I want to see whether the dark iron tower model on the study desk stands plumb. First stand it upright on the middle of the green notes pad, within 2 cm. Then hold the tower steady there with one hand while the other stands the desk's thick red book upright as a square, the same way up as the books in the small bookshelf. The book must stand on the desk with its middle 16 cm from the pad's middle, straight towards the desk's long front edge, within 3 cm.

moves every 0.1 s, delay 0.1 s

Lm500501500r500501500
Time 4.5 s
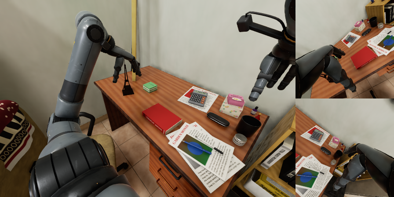C535 R576537318499600500578500562096t517487622i529606624m506607625r482607621e593514224 L475550369500600500423500437096t517513622i529394623m506393625r482393621e421578323

L507507502499500501500t500495502i499506501m500506500r501506500e495497497
L518517506498500502500t500489502i499511501m500512500r501512500e486489492
L527526509497499504500i499511501m500512500r501512500e483482492
L532532511496499505500i500505500m500505500r500505500e490482498
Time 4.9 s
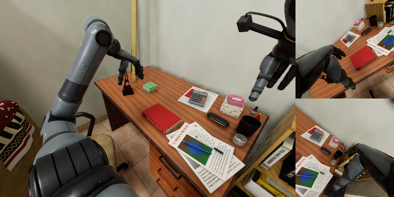C535 R576537318499600500578500562096t517487622i529606624m506607625r482607621e593514224 L482557372496600497423495436083t517503624i528404625m506404625r483404621e416574321

L536536512496499505500t500497500i500504500m500504500r500504500e499485505
L538537513496499504500t500497500e505484510
L538537513496500504500e507481512
L539537512495500504500t500494500i500504500m500502500e513483516
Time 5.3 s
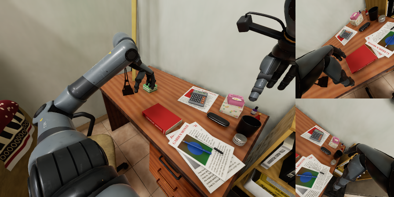C535 R576537318499600500578500562096t517487622i529606624m506607625r482607621e593514224 L497573377488599490425485436075t517500624i528408625m506407625r483407621e417565325

L539537512496499504500t500499500i500501500m500501500e519483519
L539537512496499505500t500496500i500503500m500502500
L538537512496500505500t500502500i500498500m500499500
L536535513497499504500m500499500
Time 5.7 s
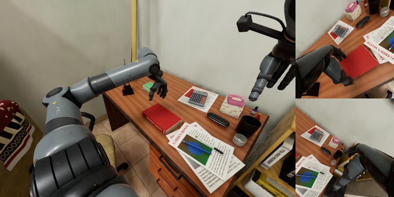C535 R576537318500600500578500562096t517487622i529606624m506607625r482607621e593514224 L513589382480596483427473437070t517496624i527410625m506409625r483408621e427555334

L537534513497499503500m500499500
L538534512497500503500
L536532511497500504500
L531528509498500504500
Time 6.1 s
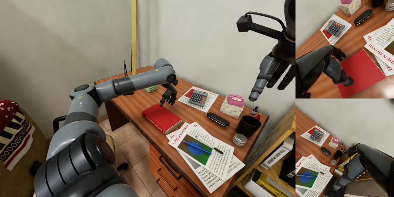C535 R576537318500600500578500562096t517487622i529606624m506607625r482607621e593514224 L528604388474594476430465438074t517499624i528408625m506408625r483408621e445563341

L522519505499500502500
L511508502
L503501500
hold
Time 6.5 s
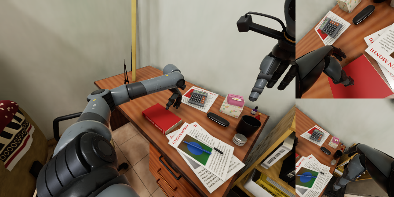C535 R576537318499600500578500562096t517487622i529606624m506607625r482607621e593514224 L533609389472593475431462438074t517499624i528408625m506408625r483408621e452567343

L500499500500500500500
hold
hold
L499514501
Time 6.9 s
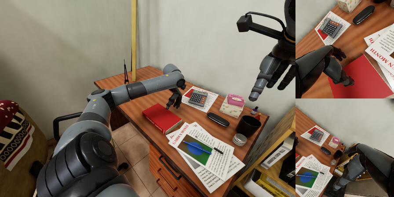C535 R576537318499600500578500562096t517487622i529606624m506607625r482607621e593514224 L533609389472593475431462438074t517499624i528408625m506408625r483408621e452567343

L497527502500499500500
L491528497
L484520490
L476510483
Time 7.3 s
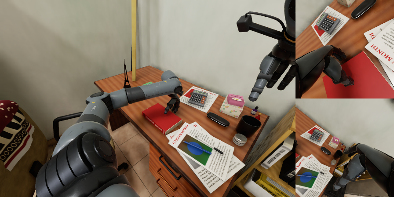C536 R576537318499600500578500562096t517487622i529606624m506607625r482607621e593514224 L530619388472593475431462438074t517499624i528408625m506408625r483408621e447570341

L471503478
L469501475
L469500475499499500500m500502500
L470500476i500501500r500501500
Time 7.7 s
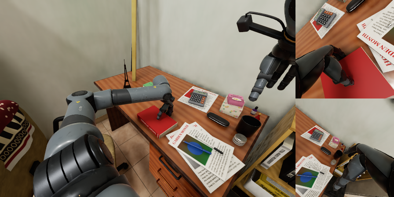C535 R576537318499600500578500562096t517487622i529606624m506607625r482607621e593514224 L517620378472593476431463437075t517499624i528408625m506407625r483407621e432563336

L471501478
L474501479m500502500r500502500
L477500481m500502500
L481500486
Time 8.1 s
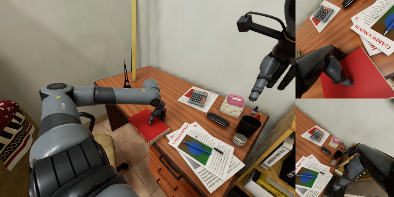C535 R576537318499600500578500562096t517487622i529606624m506607625r482607621e593514224 L507620369473593476431463438074t517499624i528408625m506407624r483407621e421552329

L487498491m500502500
L495489499
L502479506
L506474509
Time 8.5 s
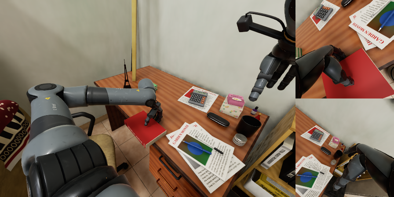C535 R576537318499600500578500562096t517487622i529606624m506607625r482607621e593514224 L504615368472593475431463438073t517499624i528408625m506409624r483409621e418551327

L507475509m500499500r500499500
L504485506
hold
hold
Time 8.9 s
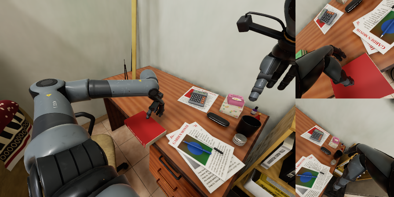C535 R576537318499600500578500562096t517487622i529606624m506607625r482607621e593514224 L506608370472593475431463438074t517499624i528408625m506408624r483408621e420549329

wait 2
Lt500505500i501494499m500497500
Lt499517497i502481494m500487497r499493499
Lt500530489i503472488m500478493r498479494
Lt500530485i503472486m500469487r497473490
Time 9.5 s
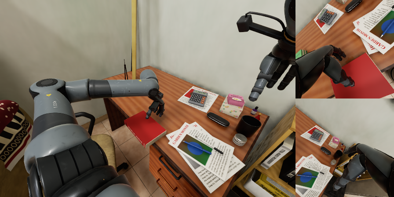C535 R576537318499600500578500562096t517487622i529606624m506607625r482607621e593514224 L506609370472593475431463438094t516509623i529397622m506400623r483404620e420549329

Lt501522485i502480488r497473487
Li501488492m500486492
Lm500492494r499489492
Lm500495496r499494496
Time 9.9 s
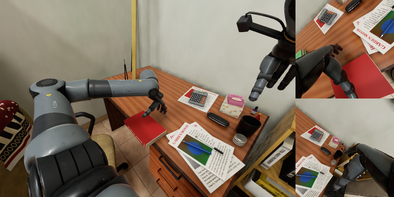C535 R576537318499600500578500562096t517487622i529606624m506607625r482607621e593514224 L506609370472593475431463438096t517536607i532371607m506373611r480374607e420549329

L500500502t500497502i500504503m500503503r500502502
L502501513504501502500t500494506i499510508m500511509r501510508
L505501526509503503500t500488509i498513510m500512509r501512510
L506501537512503504500i500504504m500500499r501505504
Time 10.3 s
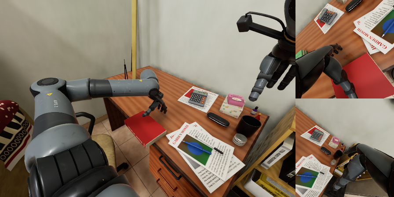C535 R576537318500600500578500562096t517487622i529606624m506607625r482607621e593514224 L506609375470593479431464437096t517533610i531376612m506377615r480377610e424545331

L506502543514504504500t499492505i500504502m500502501r500504503
L508502545516504505500t499503499i500502502m500502502
L508503546516504505500t500501500i500504502
L508503546516505505500t500501500m500503503
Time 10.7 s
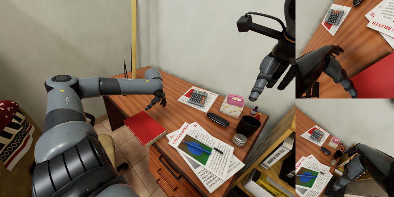C535 R576537318500600500578500562096t517487622i529606624m506607625r482607621e593514224 L509609394463593500430472434096t517526615i530382616m506381617r481382615e431553336

L508503547516505505500t500498501
L508503547517504505500t500498501
L507503547517504505500t500498500
L507503547517505505500t500494503i500504502m500503501
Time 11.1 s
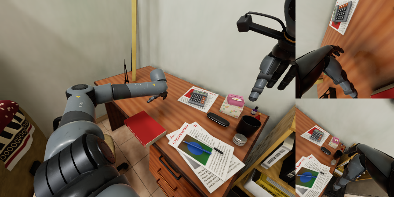C535 R576537318499600500578500562096t517487622i529606624m506607625r482607621e593514224 L511610415456587523428482433096t517524616i530384617m506383619r481383615e440562340

L508503547517505505500t500483506i499510504m500507501
L507504547516504505500t500500499i500499500m500500499
L507504547516504505500
L507504545516505505500t500509496
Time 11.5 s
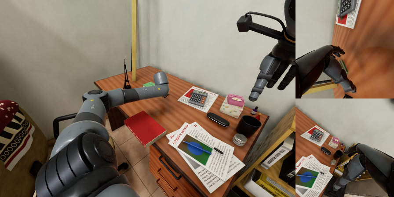C535 R576537318500600500578500562096t517487622i529606624m506607625r482607621e593514224 L513611437451575545425491434096t517516619i530388619m506386619r481383615e452569342

L507504543516505505500m500498500
L506504538514504504500
L505504531511503503500
L503502517507502502500
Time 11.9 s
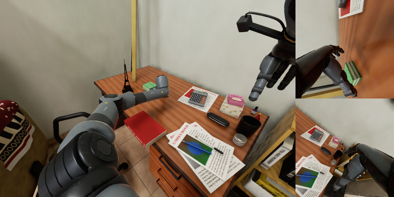C535 R576537318500600500578500562096t517487622i529606624m506607625r482607621e593514224 L515612455449560561422498437096t517522617i530384617m506383619r481383615e466574343

L501501505
hold
hold
L493507508499501499500
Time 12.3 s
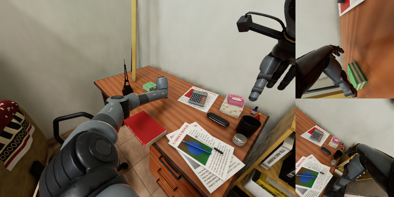C535 R576537318499600500578500562096t517487622i529606624m506607625r482607621e593514224 L516612458449557564422500438096t517522617i530384617m506383619r481383615e467574343

L486513517498501499500
L483516520498500498500
L484514518498500498500
L487511515
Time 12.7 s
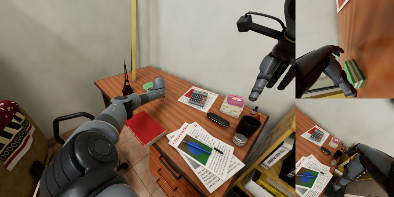C535 R576537318499600500578500562096t517487622i529606624m506607625r482607621e593514224 L510618465451560563421500438096t517522617i530384617m506383619r481383615e475575342

L491508511499501499500
L495504506
hold
hold
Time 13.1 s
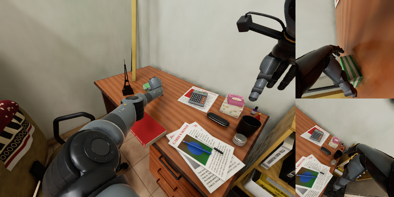C535 R576537318499600500578500562096t517487622i529606624m506607625r482607621e593514224 L506621469452562562421500439096t517522617i530384617m506383619r481383615e483574341

hold
Lt500494503i499505503m500506503r501505503
Lt500489506i499511506m500512506r501511506
Li499511506m500512505r501511506
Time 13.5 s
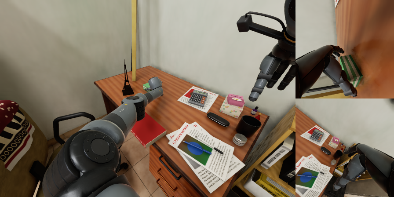C535 R576537318499600500578500562096t517487622i529606624m506607625r482607621e593514224 L506621469452562562421500439096t517518619i530388620m506388622r481387618e483574341

L500499500t500495503i499511505m500511503r501511503
Lt500512494i499510502m500510501r501510501
Li499508501m500506500r501511500
Li500501500m500505500r500505500
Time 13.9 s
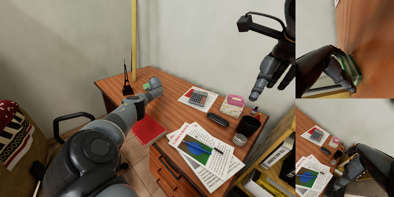C535 R576537318499600500578500562096t517487622i529606624m506607625r482607621e593514224 L506621469452562562421500439096t517522618i528402625m506401625r483402621e483574341

Li500498500m500501500r500504500
Lt500489504i499508501m500504500
Lt500475508i499518501m500508500
Lt500499500i500501500m500502500r500501500
